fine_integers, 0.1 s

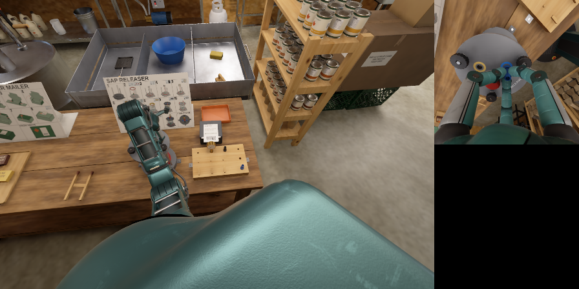R 554 -170 217, -3 4 -100, -83 56 5, 6, tips 0 -10 151, 11 6 151, -10 6 152. Base. Head -46 57. Camera 78 -50 840, 37 -39 -84, -72 -69 0
55450,-17009,21680,14636,-27627,-745,616,0,-958,15134,1108,640,15143,-1019,588,15194,0,0,0,-8045,10008

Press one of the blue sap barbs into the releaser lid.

55431,-17039,21674,14631,-27610,-739,3177,0,1629,13341,-2492,-1060,12041,2668,-1304,11710,-1,0,-3,-8038,10008
